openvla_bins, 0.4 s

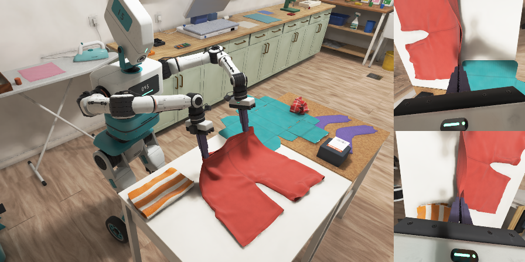R 37 108 1229, 20 91 37, 68 15 -72, 3. L 249 -11 1404, 20 90 38, -68 -15 72, 2. Base. Camera 1099, 3 -81 -59

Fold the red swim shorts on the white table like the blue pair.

113 137 155 125 130 125 5 112 136 154 124 130 125 6 128 128 128
